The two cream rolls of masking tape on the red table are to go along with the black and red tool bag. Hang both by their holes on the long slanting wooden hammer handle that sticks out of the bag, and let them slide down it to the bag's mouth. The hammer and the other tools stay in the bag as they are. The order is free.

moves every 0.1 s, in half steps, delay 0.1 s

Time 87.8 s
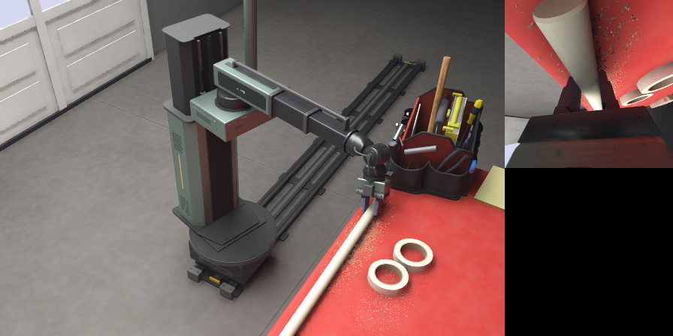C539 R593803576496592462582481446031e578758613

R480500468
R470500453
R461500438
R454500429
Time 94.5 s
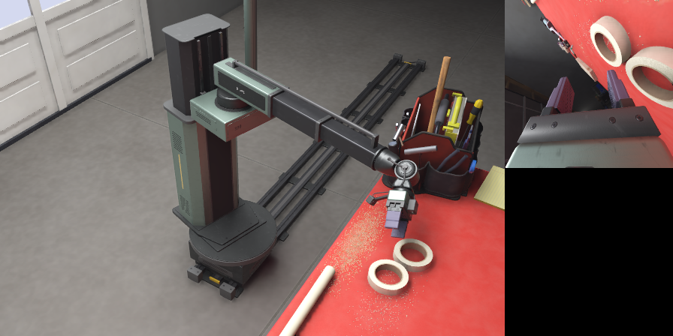C539 R602780530470544416541586530056e601758590

R514500500502498504500
hold
R500500500500500500500
hold
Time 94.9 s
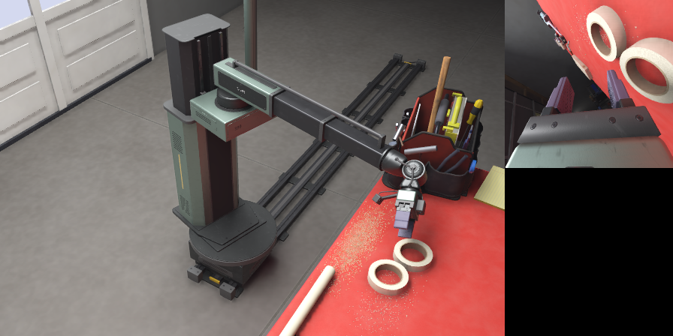C539 R604780530469544416538587532056e602758589

R500500500501498503500
R498500499507490519500
R498500499513480539500
R500500500521470558500
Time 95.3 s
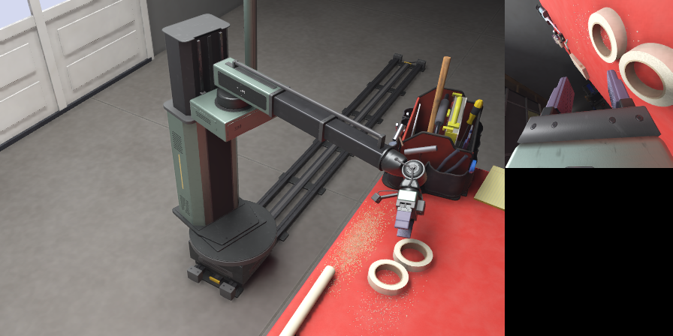C539 R604780530469544416522590539056e602758589

R500500500526462572500
R500500500529458582500
R500500500531456587500
R500500500532454588500
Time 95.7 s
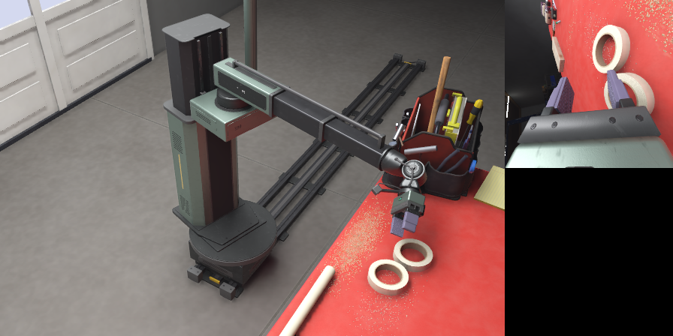C539 R604780530469544416456572554056e602758589

R500500500531454587500
R500500500528458581500
R500500500526462572500
R500500500520472555500
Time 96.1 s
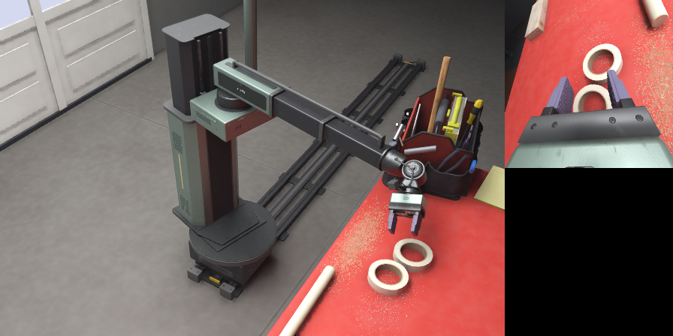C539 R604780530469544415414525544056e602758589

R500498500514482535500
R500498500508490517500
R500500500
R500500500500500500500
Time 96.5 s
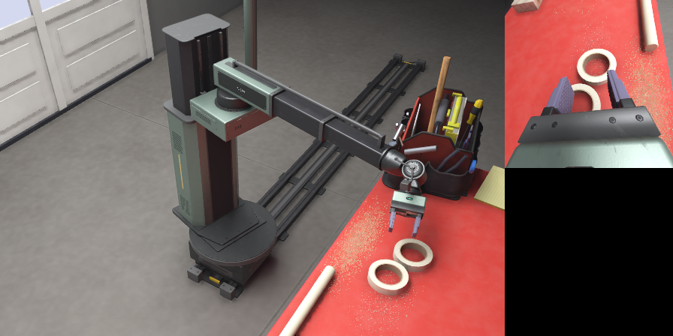C539 R604780530470544416406500534056e602758589

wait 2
R500502500
R500512500e500512500
R500526500e500528500
R500540500e500538500
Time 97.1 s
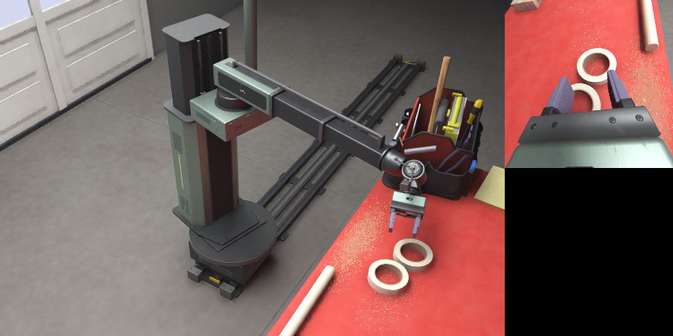C539 R604781530470544416406500534056e602761589

R500542500e500542500
R500534500e500536500
R500518500e500520500
Re500506500
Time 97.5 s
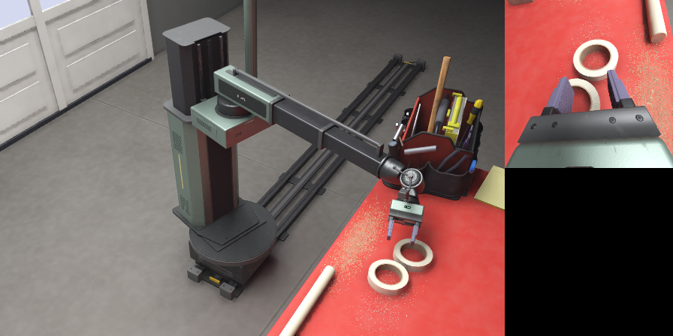C539 R604789530470544416406500534056e602768589

R500500500
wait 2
R501504503503500499500
R501512503507500497500
R501522503512500496500
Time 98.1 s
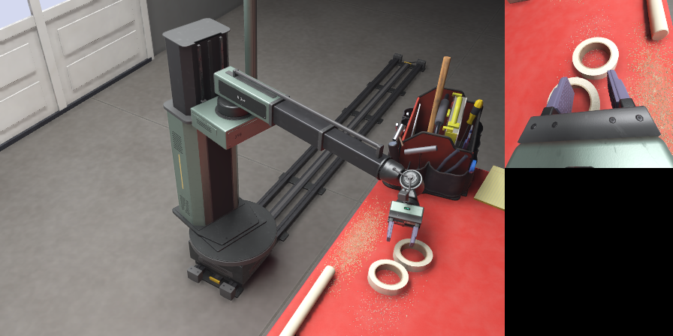C539 R604790530470546416406500534056e602768589

R501530503519500493500
R501536503523500493500
R501534503524500491500
R503528502520500491500
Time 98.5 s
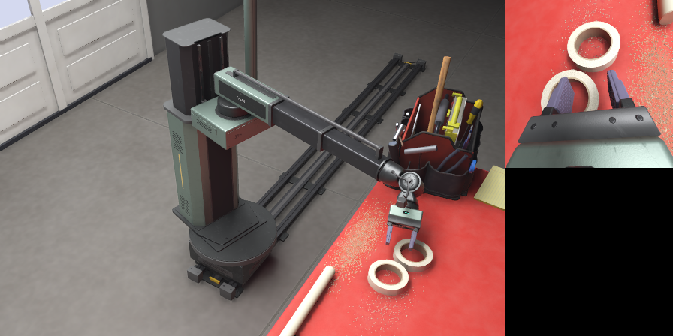C539 R604796531472557422406500534056e601768587

R501520503515500495500
R499518502512500496500
R500516500509500496500
R500512500508500498500
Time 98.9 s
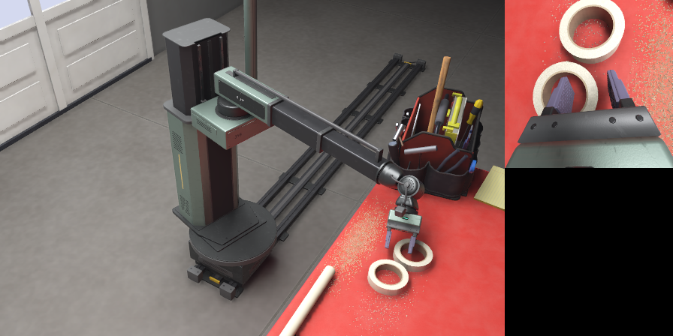C539 R605801531475568431406500534056e600768584

R500510500508500498500
R500504500
hold
hold
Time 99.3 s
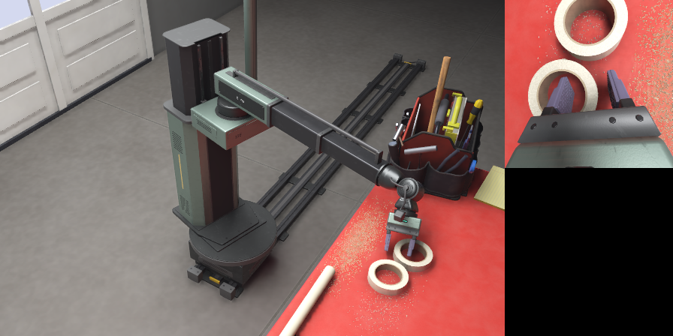C539 R605803531476571434406500534056e600768582

R500500500500500500460
R500500500500500500460
R500500500500500500460
R500500500500500500460
R500500500500500500461
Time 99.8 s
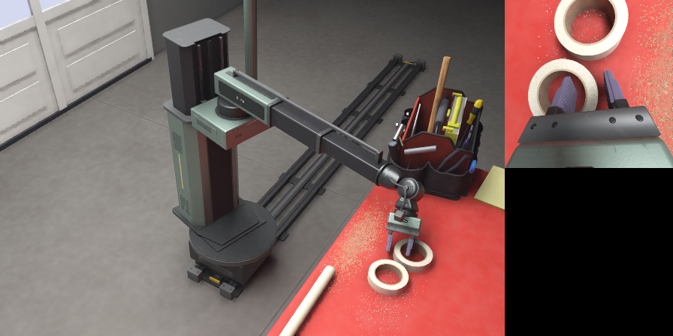C539 R605803531476571434406500534032e600768583

hold
hold
hold
hold
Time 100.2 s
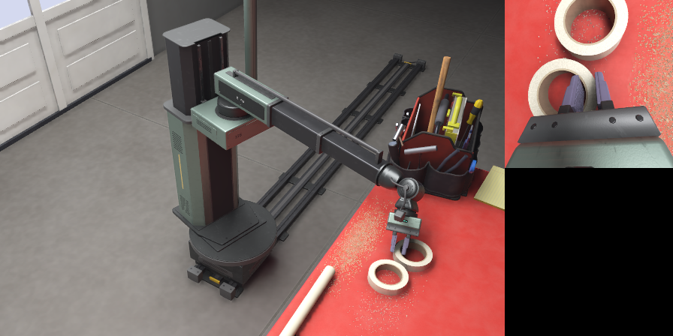C539 R605803531476571434406500534022e600768583

hold
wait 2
R500496500
R500488500e498488499
R500478500e500478500
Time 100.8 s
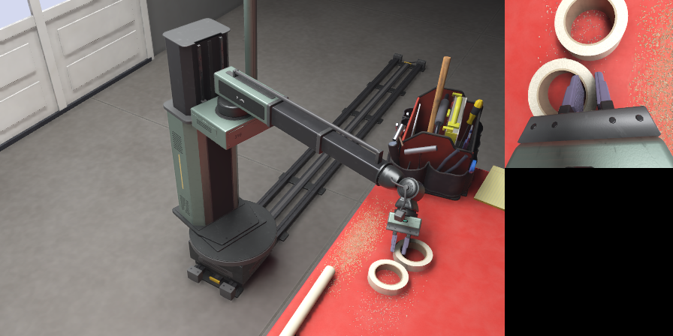C539 R605802531476571434406500534022e600767583

R500468500e500468500
R500458500e499462502
R499448502e500456504
R499442502e501456506
